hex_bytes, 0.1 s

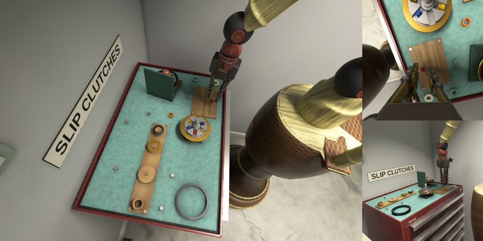R 178 535 455, 0 100 -1, -92 0 39, 22. Camera 609, 7 85 52, 100 -8 0

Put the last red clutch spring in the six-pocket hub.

7B07FC84D80A7FC75BD3E
